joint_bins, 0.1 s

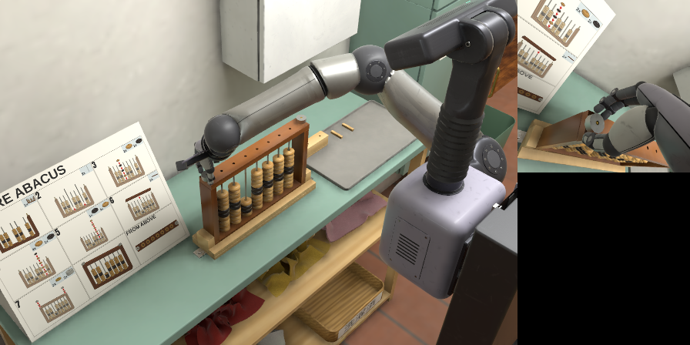R joints 134 -17 57 75 -71 -73 103, 491 166 225, 0 0 -100, 92 -40 0, 28, tips 12 19 104, 20 59 105, 5 59 106, -8 35 48. Torso joints 720. Base. Camera -277 762 1086, 54 -52 -66, -70 -71 0

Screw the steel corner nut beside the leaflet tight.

128 128 128 128 128 128 128 91 128 128 128 128 128 128 128 128 128 128 128 129 128 128 128 128
